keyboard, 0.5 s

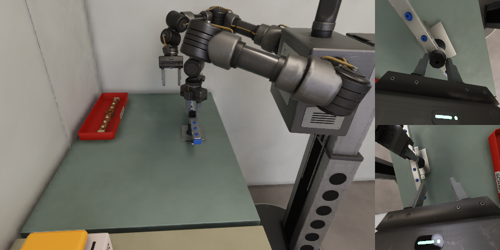R -72 398 1058, 3 87 -49, -100 0 -5, 60. L 29 486 924, 0 100 0, 76 0 -65, 42. Base. Camera 1442, 0 51 86, 100 -1 0

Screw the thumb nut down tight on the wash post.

L> x10
